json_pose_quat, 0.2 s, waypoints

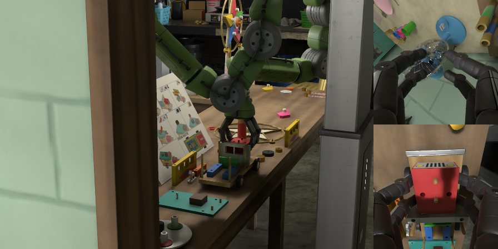R 223 -18 83, 0 0 -100, -100 1 0, 54, tips 18 -35 146, 18 35 146, -18 35 146, -18 -34 146. L 575 338 320, 68 20 -71, -68 54 -49, 27, tips 18 21 146, 18 -22 147, -18 -22 147, -18 21 147. Base. Camera -391 1752 677, 40 -88 -27, -91 -41 -1
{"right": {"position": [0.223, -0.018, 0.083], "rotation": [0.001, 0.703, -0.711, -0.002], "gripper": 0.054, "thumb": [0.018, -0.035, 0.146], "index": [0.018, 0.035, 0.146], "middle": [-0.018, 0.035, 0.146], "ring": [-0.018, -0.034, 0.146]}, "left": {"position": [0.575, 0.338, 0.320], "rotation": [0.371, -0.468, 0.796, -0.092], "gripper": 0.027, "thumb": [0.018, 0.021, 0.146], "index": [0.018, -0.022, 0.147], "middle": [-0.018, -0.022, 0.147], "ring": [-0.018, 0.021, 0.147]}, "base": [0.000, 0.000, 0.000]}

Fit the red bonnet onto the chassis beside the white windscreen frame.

{"right": {"position": [0.223, -0.018, 0.069], "rotation": [0.000, 0.703, -0.712, -0.002], "gripper": 0.039, "thumb": [0.018, -0.009, 0.139], "index": [0.018, -0.002, 0.134], "middle": [-0.018, -0.002, 0.134], "ring": [-0.018, 0.003, 0.133]}, "left": {"rotation": [0.372, -0.468, 0.796, -0.092], "gripper": 0.026, "index": [0.018, -0.021, 0.147], "middle": [-0.018, -0.021, 0.147], "ring": [-0.018, 0.022, 0.147]}}
